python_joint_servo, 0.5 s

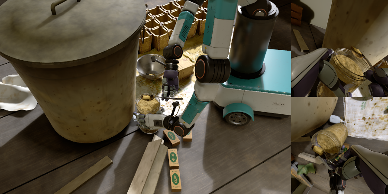R joints 47 5 -87 69 59 -20 132, 344 269 210, -7 100 -1, 1 -1 -100, 0, tips 15 41 121, 24 53 121, 6 55 122, -8 29 64, -17 31 56. L joints 25 36 -58 42 40 54 81, 419 291 127, 43 -80 -43, -88 -47 0, 93, tips 11 16 119, 22 -114 112, 4 -102 123, -12 -97 119, -28 -112 91. Torso joints 6. Camera 184 1193 1204, 18 -67 -72, -98 -21 -4
right.servo_j([0.819, 0.084, -1.513, 1.206, 1.038, -0.342, 2.312])
right.gripper.move(0.000)
right.move_thumb(0.015, 0.041, 0.121)
right.move_index(0.024, 0.053, 0.121)
right.move_middle(0.006, 0.055, 0.122)
right.move_ring(-0.008, 0.029, 0.064)
right.move_little(-0.017, 0.031, 0.056)
left.servo_j([0.437, 0.633, -1.021, 0.730, 0.696, 0.942, 1.409])
left.gripper.move(0.093)
left.move_thumb(0.011, 0.016, 0.119)
left.move_index(0.022, -0.114, 0.112)
left.move_middle(0.004, -0.102, 0.123)
left.move_ring(-0.012, -0.097, 0.119)
left.move_little(-0.028, -0.112, 0.091)
torso.move(0.006)

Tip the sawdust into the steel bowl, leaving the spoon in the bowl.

right.servo_j([0.809, 0.092, -1.496, 1.228, 0.993, -0.350, 2.332])
right.move_thumb(0.018, 0.051, 0.117)
right.move_index(0.022, 0.047, 0.119)
right.move_middle(0.006, 0.051, 0.121)
right.move_ring(-0.008, 0.029, 0.063)
right.move_little(-0.017, 0.031, 0.057)
left.servo_j([0.439, 0.633, -1.022, 0.730, 0.694, 0.939, 1.411])
left.move_thumb(0.010, 0.013, 0.119)
left.move_index(0.022, -0.115, 0.112)
left.move_middle(0.004, -0.101, 0.123)
left.move_ring(-0.012, -0.093, 0.120)
